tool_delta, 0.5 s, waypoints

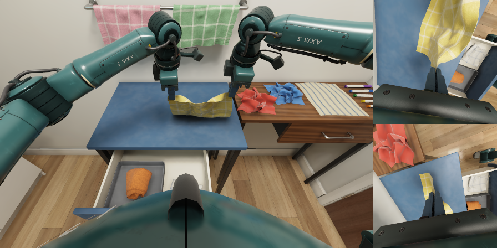R 153 315 425, -1 99 15, -7 15 -99, 2. L -49 325 425, 0 99 15, 7 15 -99, 2. Base. Head 0 48. Camera 672, 0 74 67, 100 0 0

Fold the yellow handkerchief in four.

R466532445508500495502 L457529445508500505503 E500500
